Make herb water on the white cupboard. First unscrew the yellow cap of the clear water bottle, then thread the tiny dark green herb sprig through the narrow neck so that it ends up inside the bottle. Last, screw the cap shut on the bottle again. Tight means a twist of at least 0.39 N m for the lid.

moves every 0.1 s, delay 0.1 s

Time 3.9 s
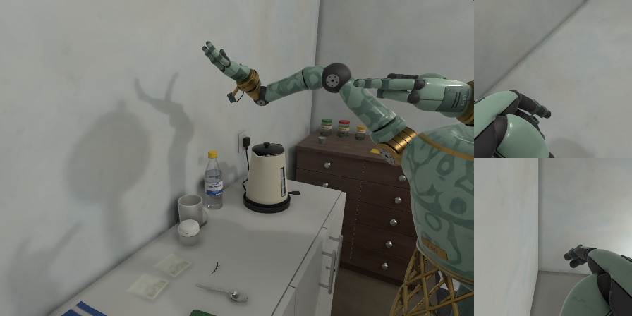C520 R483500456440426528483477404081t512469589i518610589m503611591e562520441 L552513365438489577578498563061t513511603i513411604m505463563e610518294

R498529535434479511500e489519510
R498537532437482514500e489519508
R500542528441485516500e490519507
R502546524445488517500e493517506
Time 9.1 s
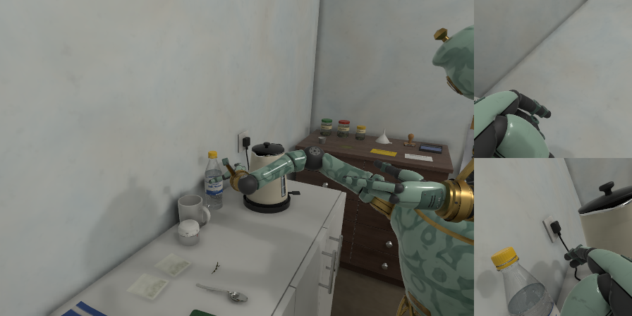C520 R486601482424533556558496581081t512469589i518610589m503611591e556577454 L552550365438489577578498563061t513511603i513411604m505463562e610555294

R495516520505495509500t500511508i500488509m500488509
R491519525506494510500t500509506i500487508m500487508
R485517526506495509500i500486508m500487507
R480513524504496506500t500504502i500489506m500488505
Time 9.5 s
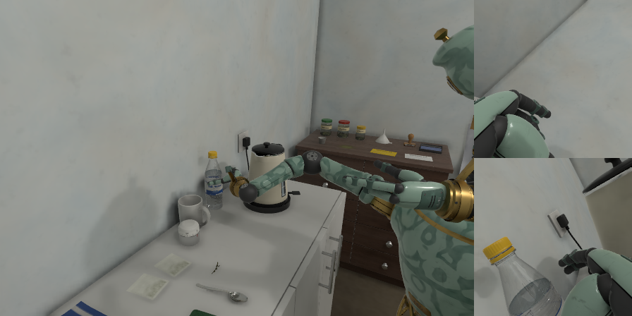C520 R482607491417520553553496585081t512479597i518598599m503599600e556582457 L552550365438489577578498563061t513511603i513411604m505463562e610555294

R480508518t500504503i500490505m500488503
R485503511500499501500t500506503i500491502m500496501
R494500504500499501500t500507504i500498501m500495500
Rt500506503i500497500
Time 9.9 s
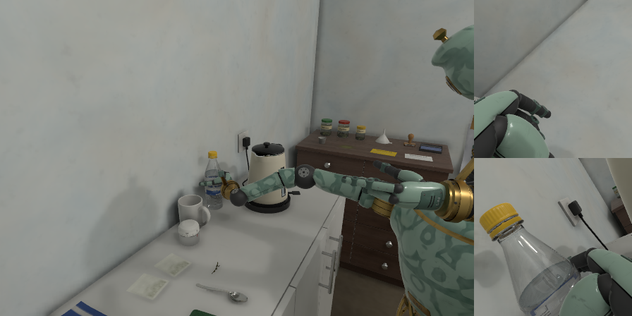C520 R473611500415513550550496586081t512485601i518585605m503585605e550591451 L552550365437489577578498563061t513511603i513411604m505463562e610555294

R502499499t500507502i500497501
Ri500494501m500498500
Rt501507502i500494501m500497500
hold
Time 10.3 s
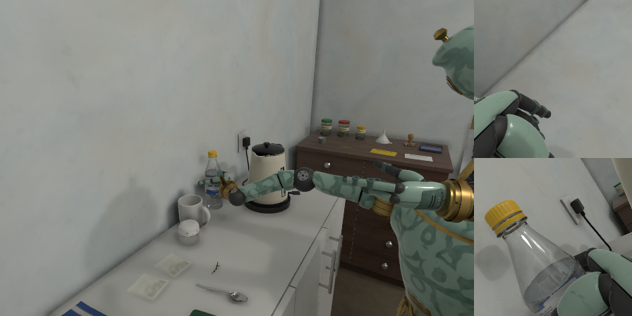C520 R473611500414513550550497587081t512489603i518584606m503582605e550592451 L552550365438489577578498563061t513511603i513411604m505463562e610555294

hold
hold
hold
Rt499504501i500494500m500497500
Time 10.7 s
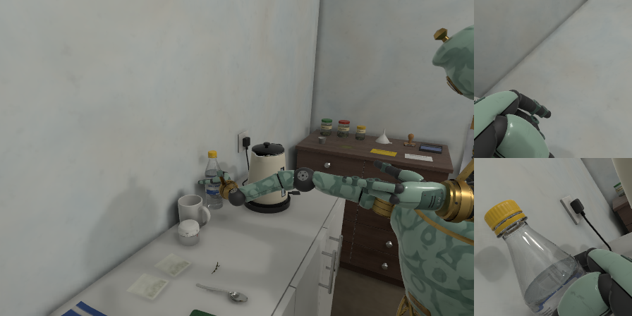C520 R473611500414513550550496587074t513494604i518580606m503580605e550592451 L552550365438489577578498563061t513511603i513411604m505463562e610555294

Rt499505501i500494500
Rt499506501i500494500m500497500
Rt500508502i500495500m500497500 L501501498500501500500t500499500i500501500
R503500499t500508501i500495500m500496500 L495504495498504500500t500491503i500509503m500500499
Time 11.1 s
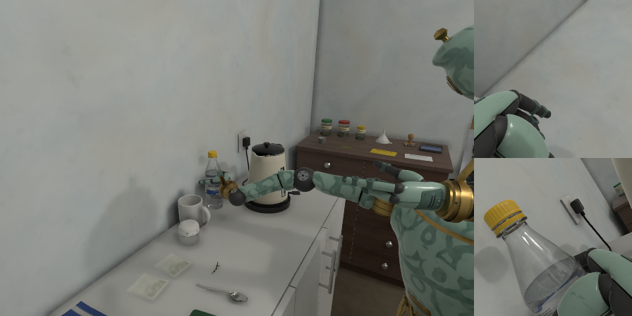C520 R473611500414513550550496587067t512497605i518575606m504577605e550592451 L552550365438489577578498563061t513511603i513411604m505463562e610555294

Rt501509501i500494500 L488507492496507499500t500497501i500502501m500500499
R502499499t500510501i500494500m500497500 L485509490495509499500m500500501
Rt500509500i500492500m500497500 L484509489495510499500t500501500i500499500m500500501
Rt500510500i500491500m500496500 L484509489495509499500
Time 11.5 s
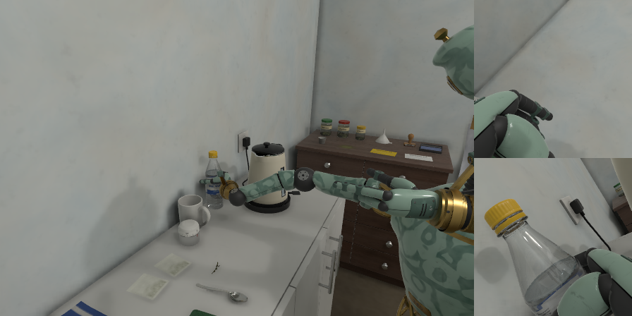C520 R473611500414513550550496587057t513503606i518572606m504573605e550592451 L547553362445494583584500555055t513507604i513415605m505463562e609562288

R503498499t500510499i500490499m500496499 L485509490495509499500t500498500i500502500
R506491494500498500500t500512499i499489499m500495499 L485509490495509499500t500487503i500513503m500500499
R511485488500496500500t501513498i499488498m500494499 L485509489495509499500t500497500i500502500
R519485479501492500500t503516498i500487499m500493500 L488509490495509499500t500489501i500510501
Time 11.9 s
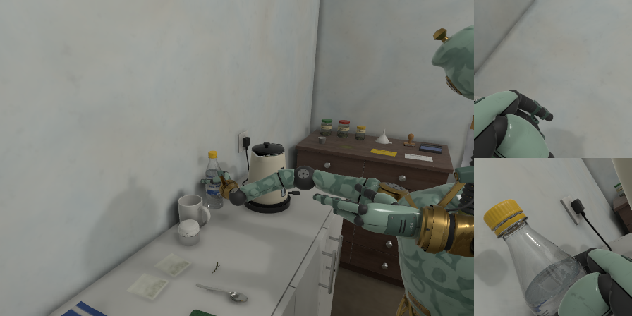C520 R473610499414513549549496587046t511509605i518566605m504568604e551590452 L540558358458502591591503542050t513503605i513419606m505463563e610569284

R524489471501488500500t503518497i500486498m500492499 L490507490496508499500t501470499i501530498m500500498
R524492467500486500500t503519497i500485498m500492499 L491507492496508499500t500502498i500495498m500500501
R521495466500484500500 L490507495496507499500m500500501
R518497466500483500500t503519497i500485498 L488506494497506499500t499511499i499494498
